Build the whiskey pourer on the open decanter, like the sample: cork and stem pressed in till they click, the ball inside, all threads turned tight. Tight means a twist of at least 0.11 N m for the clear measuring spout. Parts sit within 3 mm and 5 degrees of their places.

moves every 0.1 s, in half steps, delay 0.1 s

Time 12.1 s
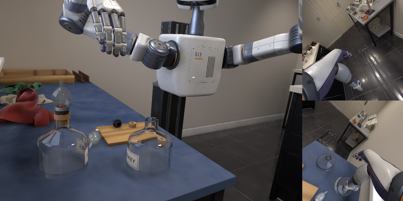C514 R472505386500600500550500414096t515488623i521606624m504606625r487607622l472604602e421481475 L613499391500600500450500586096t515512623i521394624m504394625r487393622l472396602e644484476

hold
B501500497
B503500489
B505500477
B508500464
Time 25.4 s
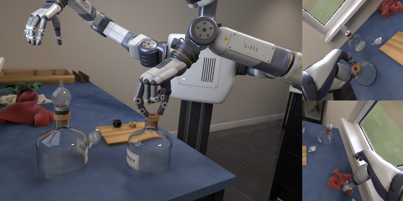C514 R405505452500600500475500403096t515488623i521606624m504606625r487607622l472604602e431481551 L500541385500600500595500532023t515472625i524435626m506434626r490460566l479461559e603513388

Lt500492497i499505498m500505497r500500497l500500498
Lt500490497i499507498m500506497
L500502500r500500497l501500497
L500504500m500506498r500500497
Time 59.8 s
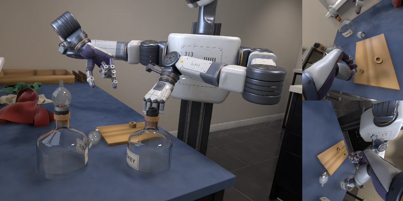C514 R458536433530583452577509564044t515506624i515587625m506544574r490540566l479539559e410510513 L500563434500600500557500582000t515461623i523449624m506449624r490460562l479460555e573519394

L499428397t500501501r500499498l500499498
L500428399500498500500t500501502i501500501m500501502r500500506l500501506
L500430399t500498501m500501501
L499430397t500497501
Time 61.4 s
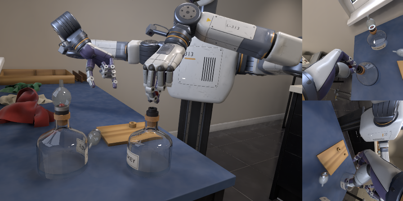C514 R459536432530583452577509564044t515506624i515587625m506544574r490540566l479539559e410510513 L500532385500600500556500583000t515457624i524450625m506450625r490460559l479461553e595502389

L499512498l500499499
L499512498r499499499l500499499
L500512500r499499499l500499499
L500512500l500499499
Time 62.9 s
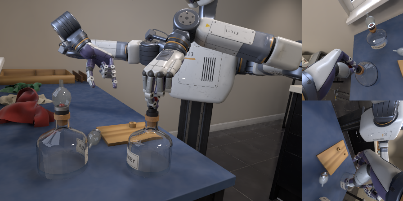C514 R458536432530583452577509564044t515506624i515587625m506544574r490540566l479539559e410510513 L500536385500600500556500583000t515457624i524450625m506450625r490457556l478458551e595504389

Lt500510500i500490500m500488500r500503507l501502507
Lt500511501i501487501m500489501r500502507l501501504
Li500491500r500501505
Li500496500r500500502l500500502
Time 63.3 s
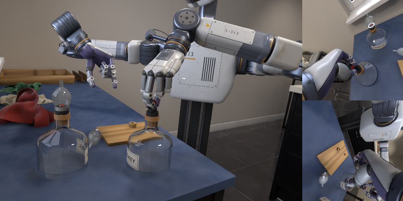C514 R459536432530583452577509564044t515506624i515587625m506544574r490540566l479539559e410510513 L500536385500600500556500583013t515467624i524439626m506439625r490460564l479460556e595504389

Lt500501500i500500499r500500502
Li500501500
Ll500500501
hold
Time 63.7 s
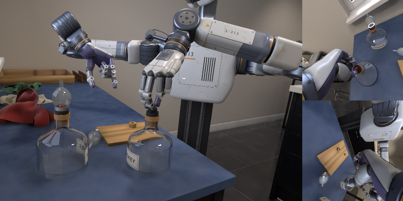C514 R458536432530583452577509564044t515506624i515587625m506544574r490540566l479539559e410510513 L500536385500600500556500583016t515469624i524437625m506438625r490460566l478460559e595504389

hold
Ll501501501
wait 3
R498496501t500497500i500503500 L500476500502498499500t500512500i500488500m500488500
R496492505500502500500 L500450500503496500500t500524500i500476500m500476500
R490482510504510499500 L497424500511484507500t500525500i500475500m500475500
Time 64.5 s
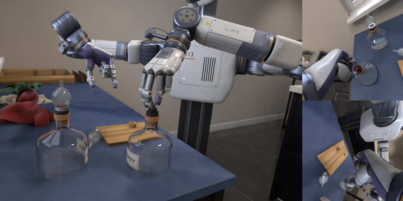C514 R458535432530583452577509563046t515505624i515589625m506544574r490540566l479539559e410510513 L500533385500600501556500583029t515475624i524431626m506431626r490460566l479461560e594504389

R485480514507520499500 L497420500518470514500
R486492505509526498500 L496430498526458518500
R489512496510530497500 L493448498533452517500e488466507
R493532485510532497500 L491464495537450515500e489462509
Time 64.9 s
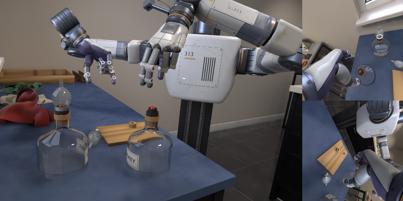C514 R456533434524585452585506553048t515503624i515590625m506544574r490540566l479539559e411509517 L499519385489598513537492593070t515496624i524410626m506410625r490460566l479461560e592498390

R496542478510532497500 L489474496538450513500e491470507
R500550474508532497500 L490486497541452511500e492480506
R502554470506532498500 L490492497543452510500e491486505
R502558470506534498500 L490502497545454506500e485494504
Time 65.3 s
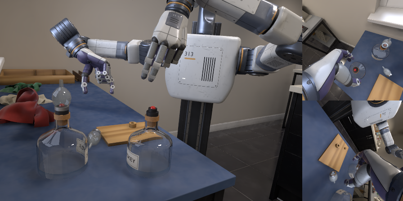C514 R455544429514588454596501530048t515503624i515590625m506544574r490540566l479539559e411509519 L496513385470588536502463593071t515496624i524410626m506410625r490460566l479461560e589491392

R501558469506532498500 L492508499546458504500e487494503
R501560469506532498500 L492514499547460502500e488502501
R504556469504530499500 L492518499546462500500e487514500
R505548474503528500500 L492524499544468498500
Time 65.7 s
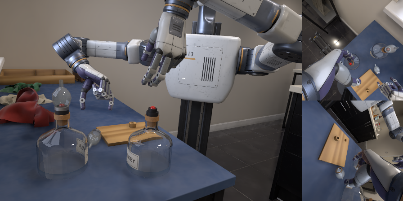C514 R455554423506590456599499510048t515503624i515590625m506544574r490540566l479539559e411510518 L494515386457576550480439576071t515496624i524410626m506410625r490460566l479461560e587491392

R504538479502526499500 L493526498540474499500
R502526486500520500500 L496528498533482497500
R503518490500516500500 L498530501526486498500
L500520500514492499500
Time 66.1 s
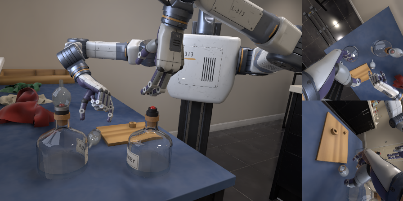C514 R455561420499590457600498494048t515503624i515590625m506544574r490540566l479539559e411511517 L492520386449562560468422553071t515496624i524410626m506410625r490460566l479461560e585497392

hold
hold
hold
R499516493t500506500i500494500
R499534486t500511500
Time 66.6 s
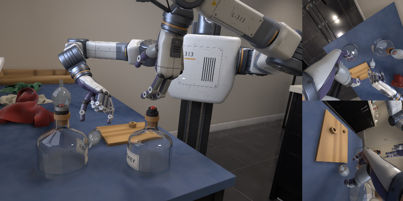C514 R455562419498590457600498491048t515503624i515590625m506544574r490540566l479539559e411512517 L492521386448559561467420549071t515496624i524410626m506410625r490460566l479461560e584499391

R499544483i500494500
R499542483500498500500t500503500i500494500
R501536484i500498500
R499532486t500503500i500496500m500500498r500500498l500500499
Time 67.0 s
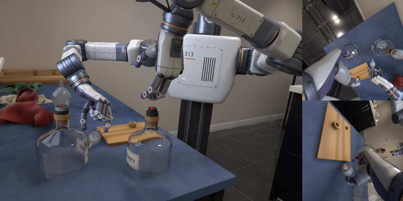C514 R455569416498590457600498492035t515513624i515582625m506544574r490540566l479539559e410514513 L492521386448559561467420549071t515496624i524410626m506410625r490460566l479461560e584499391

R500522490t500501500i500498500m500500499r499500500l501500500
R499514493t500503500i500495500m500500498r500500498l500500499
Rt501500500i500501500m500500501r500500501l500500501
Ri500501500
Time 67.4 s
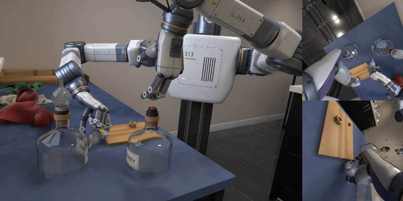C514 R455574414498590457600498493032t515514624i515578625m506544573r490540565l479539559e410516510 L492521386448559561467420549071t515496624i524410626m506410625r490460566l479461560e584499391

Rt500499500
R500500500
hold
Rt500512500i500488500
hold
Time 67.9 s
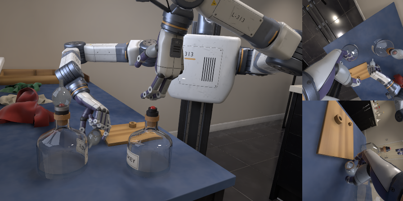C514 R455574414498590457600498493032t515514625i515579625m506544574r490540566l479539560e410516510 L492521386448559561467420549071t515496624i524410626m506410625r490460566l479461560e584499391

Rt500502500i500498500
Rt500505499i501495499m500500499r500500499l500500499
Rt501512497i502488497m500500497r500500497l501500497
Rt501516497i502485497
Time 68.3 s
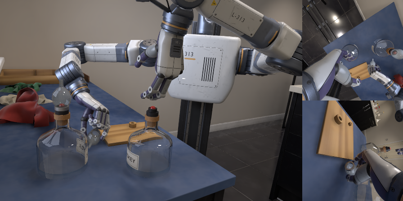C514 R455574414498590457600498492025t515519625i515574626m506544574r490540565l478539559e410516510 L492521386448559561467420549071t515496624i524410626m506410625r490460566l479461560e584499391

R500498500t501514497m500500497r500500497l501501497
R501494502t501517497i501484497m500500497r500500497l501500498
R501480502500498500500m500500497r500500497l500500498
R500464500t501516497m500500497r500500497l500500498
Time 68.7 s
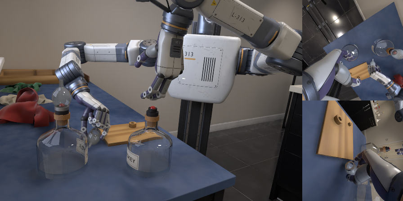C514 R455574414498590457600498493023t515520624i515573625m506544569r490540561l479540555e410516510 L492521386448559561467420549071t515496624i524410626m506410625r490460566l479461560e584499391

R506452501489490499500
R517446499472476499500m500500497r500501497l500501498
R532438498456464502500
R544430494447460503500m500500497l500501498
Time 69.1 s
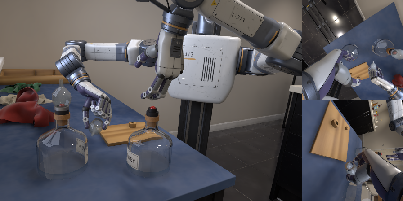C514 R458564413504584446600498504023t515520624i515573625m506544566r490541558l479540553e410514512 L492521386448559561467420549071t515496624i524410626m506410625r490460566l479461560e584499391

R550422489442460504500m500501498r499501499
R555418483441462505500
R557418479441466508500 L500500500
R558422473439470512500m500501499r500501499l500501499
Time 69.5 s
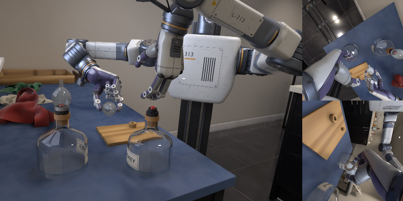C514 R469547410519558421595509530024t515520624i515573625m506545564r490541557l478541552e411512515 L492521386448559561467420549071t515496624i524410626m506410625r490460566l479461560e584499391

R555430467441474513500
R551444461447480510500
R544458456453484508500e495512458
R534476453465488507500
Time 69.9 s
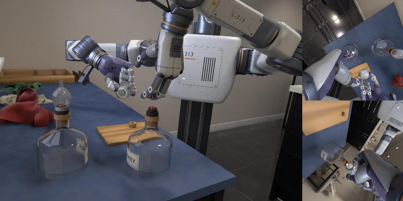C514 R480532402530526408588530537024t515520624i515573625m506545563r490542556l478542551e410514511 L492521386448559561467420549071t515496624i524410626m506410625r490460566l479461560e584499391

R523488462476494506500
hold
hold
hold
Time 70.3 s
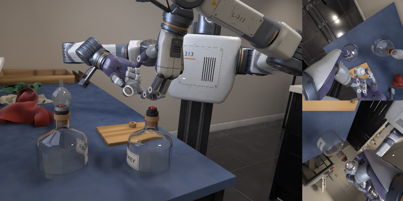C514 R484530396533514407585538536024t515520624i515573625m506545563r490542556l478542551e410516503 L492521386448559561467420549071t515496624i524410626m506410625r490460566l479461560e585499391

hold
L490510510t500494500i500505500m500506500
L483520521502500499500i500511500m500511500
L476528528503502500500t500494500m500506500
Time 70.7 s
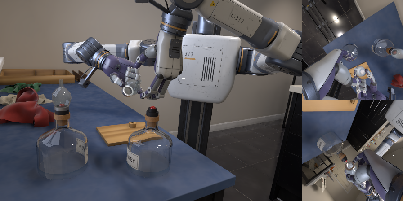C514 R484530396533514407585538536024t515520624i515573625m506545563r490542556l478542551e410516503 L491522387448559561467420549065t515493624i524413626m506413626r490460566l479461560e584499391

R500500500 L476528528t500495500i500505500m500505500
L480524526t500495500
L483518521502500499500t500501500m500501500
L488514514t500497500i500503500m500502499r500500499l500500499
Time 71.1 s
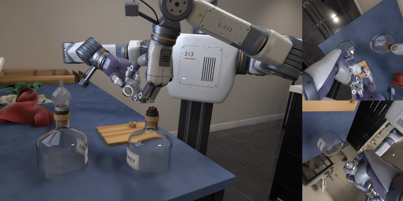C514 R484530396533514407585538536024t515520624i515573625m506545563r490542556l478542551e410516503 L487527392448558562467419549052t515487624i524421626m506420626r490460566l479461560e582502392

L492510509t500500501i500501500m500501500r500500499l500499500
L496506505t500495500i500502500m500502500l500500499
Lt500499500i500499500m500500501r500500501l500500501
hold
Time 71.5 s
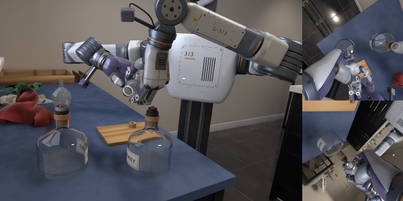C514 R484530396533514407585538536024t515520624i515573625m506545563r490542556l478542551e410516503 L485529394448558563467419548048t515485625i524422626m506422625r490460566l479461559e580504392

L500498500m500499500
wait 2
Lt500495500i500505500m500506500
L498500501501500502500m500505500
Lt500495500i500505500m500505500
Lt500499500i500501500m500501500r500500499
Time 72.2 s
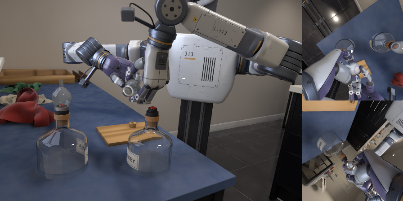C514 R484530396533514407585538536024t515520624i515573625m506545563r490542556l478542551e410516503 L485529394448558563467419548043t515483625i524425626m506425626r490460567l479461560e580504392

Rt500516496i503483496r500501500 Lt500495499i500502499m500502499l500500499
Lt501487498i499506499m500506498r500500497l500500497
Lt502480495i499509498m500509497r500500497l501500497
Lt502481496r500500497
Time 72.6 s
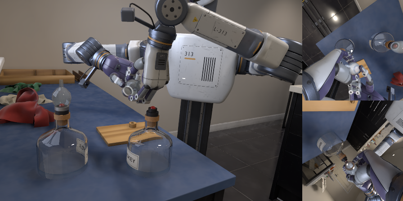C514 R484530396533514407585538536024t515520624i516573625m506545563r490543556l478542551e410516503 L485529394448557563468418548038t515481624i524427625m506427625r490460565l478461559e580504392

Lt502480495i499510498m500510497r500500497l501499497
Lr500500497
Lr500500497l500500498
Rt500508499i500492499 Lr500500497l500500498
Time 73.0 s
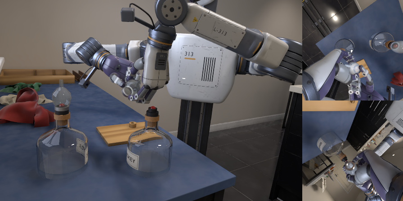C514 R484530396533514407585538536024t515520624i516573625m506545563r490543556l478542551e410516503 L485529394448558563468418548036t515479624i524428625m506428625r490460561l479460555e580504392

Rt501500500i500499500
Rt500498500i500502500 Lr500499498l500499498
Rt500496500i501504500
R496500511t500490500i500510500m500499503r500499502l500499501 L508492491497502500500
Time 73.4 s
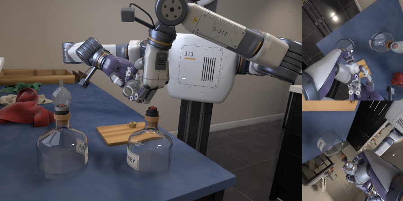C514 R484530396533514407585538536027t515519624i516575626m506545563r490543556l478542551e410516503 L485529394448558563467418548036t515479624i524428625m506428625r490460558l479460553e580504392

R489496529501498502500t500487500i500513500m500499506r500500504l501497503 L522478476493502498500r499499499l500499499
R482498539507498502500t500491500i499509500r500499504l500499504 L531466465481506492500
R479502539514500505500m500500506r500497504l500499503 L534466469464512483500
R477510533521500507500m500500505r500498504l501499505 L530476477449516476500r500499499e503422513
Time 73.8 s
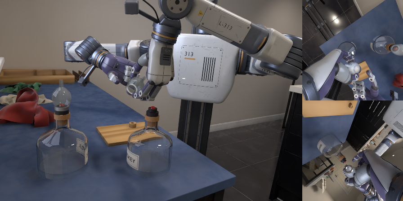C514 R482529401534516407585538537044t515507624i516587626m506544568r490542560l478540554e410514508 L489526390450562561467422553036t515479624i524428625m506428625r490459557l478459552e582501392

R475514532525500509500m500499505r500499505 L525486486444520473500e502414519
R472516532525500509500i500499500l501500504 L524494492443522469500e493422523
R473514531525500509500 L520500497443524466500
R476514528522500508500l500500501 L516504501449524466500
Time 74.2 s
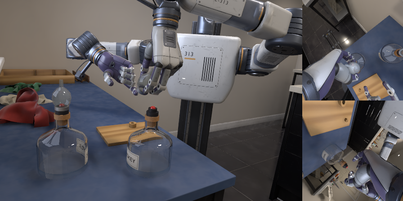C514 R476533409532533411583536543044t515506624i515588626m506543574r490540565l479539559e410512514 L496523385474591534465459584036t515479624i524428625m506428625r490458556l478458551e581483396

R480514523521500507500 L511508501455522469500
R483510518518500507500 L508510501464518473500
R489506511515500506500 L504512502470516478500
R494504505 L502508503481510485500
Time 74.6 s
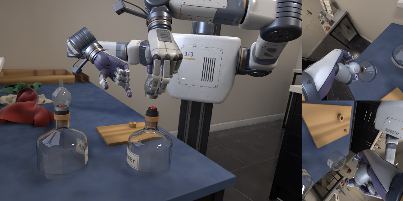C514 R473536413530546416581534548044t515506624i515587626m506543574r490540566l479539560e411511515 L499525385495599510472489595036t515479624i524428625m506428625r490458556l478458551e577478399

R498502501504500502500
L500500500
L500500500500500500500
hold
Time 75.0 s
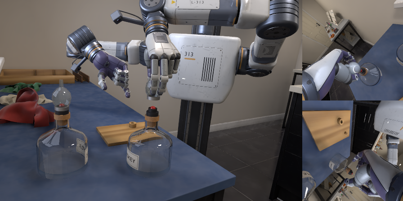C514 R472536414530549418580533549044t515506624i515587626m506543574r490540566l479539560e410511514 L499526385502600501476500597036t515479624i524428625m506428625r490458556l478458551e575477401

L500502500
L498510501497500500500
L500520503494500499500
L499524506
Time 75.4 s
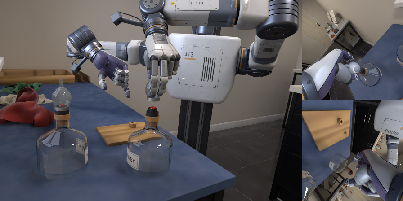C514 R472536414530549418580533549044t515506624i515587626m506543574r490540566l479539560e410511514 L499527385503600500476501597036t515479624i524428625m506428625r490458556l478458551e575477401

L500524503
L500520500
L500516500e497500500
L500512500
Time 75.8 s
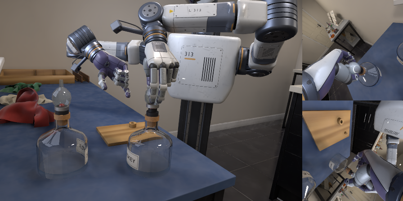C514 R472536414530549418580533549044t515506624i515587626m506543574r490540566l479539560e410511514 L499532385503600498476502597036t515479624i524428625m506428625r490458556l478458551e574479400

L501508502
hold
hold
L498506501500532500500
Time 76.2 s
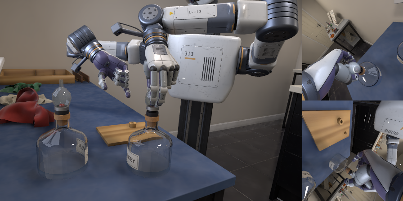C514 R472536414530549418580533549044t515506624i515587626m506543574r490540566l479539560e410511514 L500533385503600498476502597036t515479624i524428625m506428625r490458556l478458551e574479400

L498510501500566500500
L501512502500596500500
L503514500502612499500e602522469
L503514500502618499500e605534472
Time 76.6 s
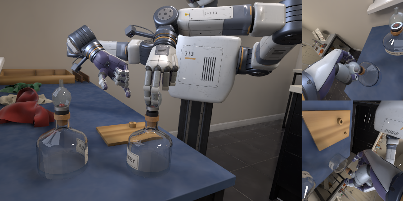C514 R472536414530549418580533549044t515506624i515587626m506543574r490540566l479539560e410511514 L500533385502600497522503597036t514479624i524428625m506428625r490458556l478458551e584480396

L503514500502620499500e600546476
L503514500500612500500e578544483
L502514499501602502500e556544487
L502512499503596500500
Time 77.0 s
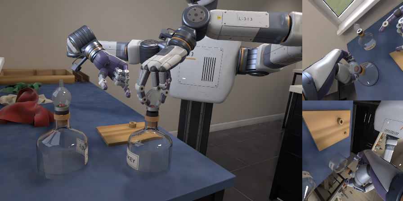C514 R472536414530549418580533549044t515506624i515587626m506543574r490540566l479539560e410511514 L500533385500600496585502553036t515478624i524427625m506427625r490458556l478458551e602486392

L502512499503598500500
L500514497502598499500t503482497i499511498r500499499e491560489
L500514497502600499500e468554492
L500512497502602499500e442550494
